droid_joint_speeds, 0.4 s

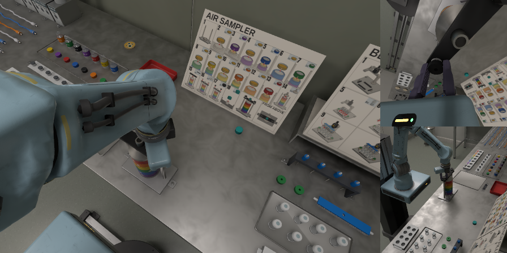R joints 23 12 35 123 -24 55 45, 429 45 209, 0 0 -100, 67 74 0, 27. Torso joints 553. Base. Camera 285 -125 664, 45 26 -86, 55 -83 4

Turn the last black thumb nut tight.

[-0.17, -0.02, -0.24, -0.01, 0.08, -0.03, 1.09, 0.68, 0.000, 0.000, 0.000, 0.000]
